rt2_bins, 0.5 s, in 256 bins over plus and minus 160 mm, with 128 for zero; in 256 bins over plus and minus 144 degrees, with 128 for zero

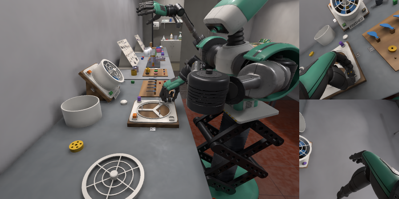R 448 -350 1283, 86 -32 -39, 48 77 42, 96, tips 15 -12 123, 21 106 124, 4 106 125, -13 107 122, -28 104 102. L 349 -39 896, 1 -9 -100, -99 14 -2, 24, tips 15 -27 124, 24 -67 125, 6 -66 125, -10 -41 66, -21 -39 60. Camera 523 656 1237, -9 -90 -43, -99 11 -1

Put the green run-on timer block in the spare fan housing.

0 99 124 55 142 153 129 0 128 128 128 128 128 128 128 128 128 128 128 128 128 128 128 128 128 128 128 128 128 190 128 128 128 128 128 128 128 128 128 128 128 128 128 128 128
